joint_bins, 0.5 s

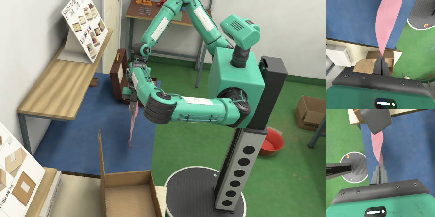R joints 137 15 -142 110 -24 32 -52, 526 -20 1063, 1 41 -91, 100 1 1, 2. L joints 111 33 -107 111 98 -100 -15, 521 182 1060, 0 37 -93, -100 -1 0, 2. Torso joints 645. Base. Camera 417 1350 2007, -3 -79 -61, -99 -6 13

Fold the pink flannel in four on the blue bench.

125 136 132 130 114 132 137 7 128 131 127 130 127 128 126 7 128 128 128 128
